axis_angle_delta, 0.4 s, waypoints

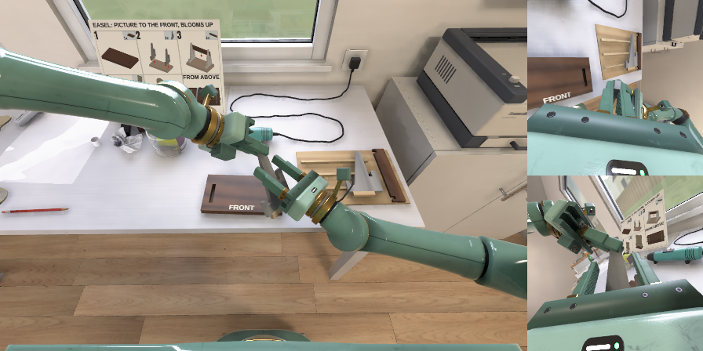R 462 -12 181, 64 76 14, 75 -57 -33, 60. L 492 6 200, 21 -69 -69, -29 -72 63, 8. Base. Head 0 54. Camera 148 0 583, 59 0 -81, 0 -100 0

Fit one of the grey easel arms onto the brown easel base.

right position: -3.5 -5.8 -0.4; rotation: -0.91 0.40 -0.09 6.2
left position: 0.4 2.7 0.8; rotation: 0.65 -0.56 0.52 9.8; gripper: 0.0
base: 0.0 0.0 0.0
head: -0.1 -0.1
